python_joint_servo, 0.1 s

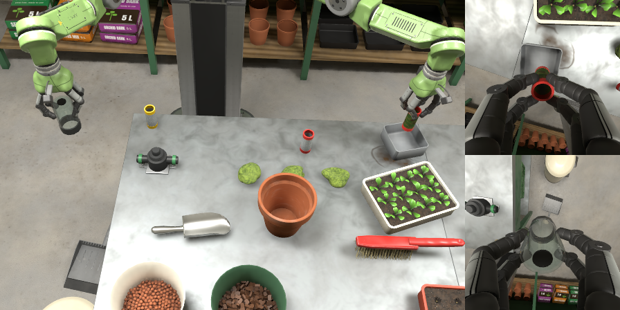R joints 15 24 72 14 124 143 -170, 597 -332 1120, 0 0 -100, 16 -99 0, 39, tips 19 -27 145, 18 28 146, -18 26 146, -18 -25 145. L joints 50 46 36 16 139 121 -159, 473 655 1048, 0 0 -100, 37 -93 0, 9, tips 19 12 146, 18 -13 146, -18 -12 146, -18 13 146. Torso joints 812. Base. Camera 1457 144 2110, -60 -1 -80, -5 100 2
right.servo_j([0.258, 0.421, 1.262, 0.247, 2.165, 2.489, -2.967])
right.gripper.move(0.039)
right.move_thumb(0.019, -0.027, 0.145)
right.move_index(0.018, 0.028, 0.146)
right.move_middle(-0.018, 0.026, 0.146)
right.move_ring(-0.018, -0.025, 0.145)
left.servo_j([0.866, 0.806, 0.628, 0.274, 2.424, 2.110, -2.782])
left.gripper.move(0.009)
left.move_thumb(0.019, 0.012, 0.146)
left.move_index(0.018, -0.013, 0.146)
left.move_middle(-0.018, -0.012, 0.146)
left.move_ring(-0.018, 0.013, 0.146)
torso.move(0.812)
base.move(0.000, 0.000, 0.000)

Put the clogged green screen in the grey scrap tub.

right.servo_j([0.258, 0.422, 1.261, 0.247, 2.165, 2.489, -2.967])
right.gripper.move(0.024)
right.move_thumb(0.018, 0.008, 0.128)
right.move_index(0.021, -0.021, 0.117)
right.move_middle(-0.015, -0.019, 0.121)
right.move_ring(-0.014, 0.018, 0.122)
left.servo_j([0.865, 0.810, 0.520, 0.311, 2.483, 2.006, -2.724])
left.gripper.move(0.000)
left.move_thumb(0.018, 0.009, 0.145)
left.move_index(0.019, -0.007, 0.144)
left.move_middle(-0.017, -0.008, 0.145)
left.move_ring(-0.017, 0.006, 0.144)
